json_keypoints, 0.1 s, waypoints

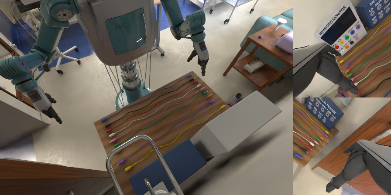R 294 -470 1038, 0 0 -100, 100 0 0, 72, tips 15 -12 123, 16 105 124, 6 44 74. L 421 232 1035, 0 0 -100, -100 0 0, 72, tips 15 12 123, 16 -105 124, 6 -44 74. Base. Camera 728 -239 1582, -45 24 -86, 51 86 -3
{"right": {"points": [293.8, -469.8, 1157.9, 247.8, -469.8, 1037.9, 339.7, -469.8, 1037.8], "thumb": [15.2, -12.3, 123.0], "index": [15.6, 105.3, 123.8], "middle": [6.1, 43.9, 74.4]}, "left": {"points": [421.3, 231.8, 1154.6, 375.3, 231.8, 1034.6, 467.2, 231.9, 1034.6], "thumb": [15.2, 12.3, 123.0], "index": [15.6, -105.4, 123.8], "middle": [6.1, -43.8, 74.4]}, "base": [0.0, 0.0, 0.000]}

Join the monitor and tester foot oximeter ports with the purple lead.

{"right": {"points": [293.8, -469.7, 1126.7, 247.8, -469.6, 1006.7, 339.8, -469.7, 1006.7], "thumb": [15.0, -12.0, 123.1], "index": [15.9, 105.6, 124.2], "middle": [6.1, 43.9, 74.3]}, "left": {"points": [421.1, 231.7, 1123.1, 375.1, 231.7, 1003.2, 467.0, 231.7, 1003.1], "thumb": [15.1, 12.0, 123.1], "index": [15.9, -105.7, 124.2], "middle": [6.1, -43.8, 74.2]}, "base": [0.6, -0.2, 0.001]}
